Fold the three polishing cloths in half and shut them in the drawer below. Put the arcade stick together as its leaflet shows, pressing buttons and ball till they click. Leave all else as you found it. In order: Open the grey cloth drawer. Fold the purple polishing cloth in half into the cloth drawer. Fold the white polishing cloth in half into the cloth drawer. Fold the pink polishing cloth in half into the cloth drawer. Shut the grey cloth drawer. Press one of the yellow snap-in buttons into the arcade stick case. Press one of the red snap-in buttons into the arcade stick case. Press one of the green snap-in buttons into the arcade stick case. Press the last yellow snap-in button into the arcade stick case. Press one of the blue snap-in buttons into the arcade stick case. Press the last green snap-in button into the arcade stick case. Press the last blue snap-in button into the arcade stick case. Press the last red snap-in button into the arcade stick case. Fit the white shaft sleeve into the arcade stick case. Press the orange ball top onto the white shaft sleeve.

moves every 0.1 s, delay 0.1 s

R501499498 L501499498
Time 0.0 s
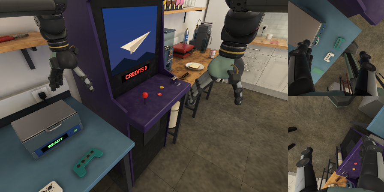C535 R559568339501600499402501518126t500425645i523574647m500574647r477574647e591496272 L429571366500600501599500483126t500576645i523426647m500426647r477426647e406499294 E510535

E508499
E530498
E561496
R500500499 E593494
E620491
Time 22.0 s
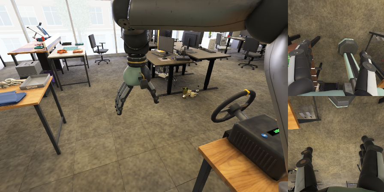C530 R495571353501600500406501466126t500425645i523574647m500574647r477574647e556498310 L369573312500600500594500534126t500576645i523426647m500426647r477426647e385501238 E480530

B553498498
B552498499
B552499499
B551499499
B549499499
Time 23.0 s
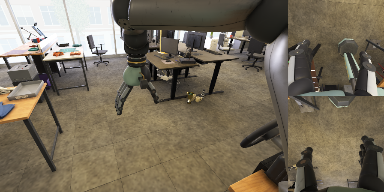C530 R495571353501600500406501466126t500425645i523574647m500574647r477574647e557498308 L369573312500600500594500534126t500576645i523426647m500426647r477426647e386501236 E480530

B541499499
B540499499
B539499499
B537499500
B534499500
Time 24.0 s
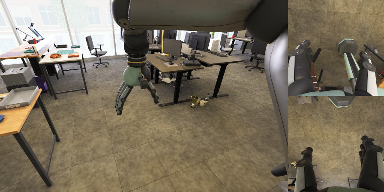C530 R495570353501600500406501466126t500425645i523574647m500574647r477574647e556498310 L369573312500600500594500534126t500576645i523426647m500426647r477426647e385501238 E480530

B524500500
B522500500
B519499500
B517499499
B516499500
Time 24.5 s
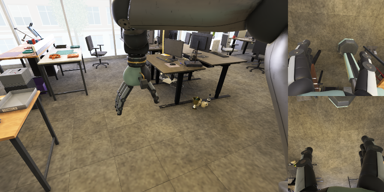C530 R495571353501600500406501466126t500425645i523574647m500574647r477574647e557498309 L369573312500600500594500534126t500576645i523426647m500426647r477426647e386501237 E480530

B514500500
B511500500
B509500499
B507500500
B505500500
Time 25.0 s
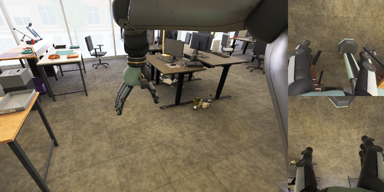C530 R495570353501600500406501466126t500425645i523574647m500574647r477574647e556498310 L369573312500600500594500534126t500576645i523426647m500426647r477426647e385501238 E480530

B503500500
hold
B501500499
B503500497
B506500496
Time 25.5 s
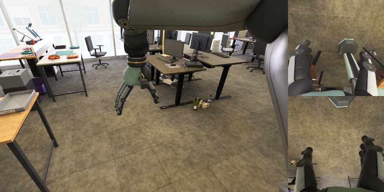C530 R495570353501600500406501466126t500425645i523574647m500574647r477574647e556498311 L369573312500600501594500534126t500576645i523426647m500426647r477426647e385501238 E480530

B509500495
B511500493
B513500492
B515500490
B517500489
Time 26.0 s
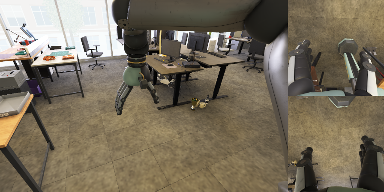C530 R495571353501600500406501466126t500425645i523574647m500574647r477574647e556498310 L369573312500600500594500534126t500576645i523426647m500426647r477426647e385501238 E480530

B519500487
B522500486
B524500484
B526499483
B528499482
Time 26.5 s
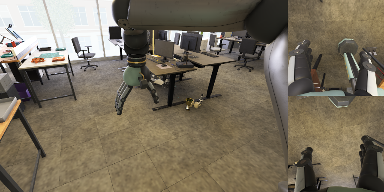C530 R495570354501600500406501466126t500425645i523574647m500574647r477574647e556498310 L369573312500600501594500534126t500576645i523426647m500426647r477426647e385501237 E480530

B529500481
B531500479
B534499477
B536499477
B537500476
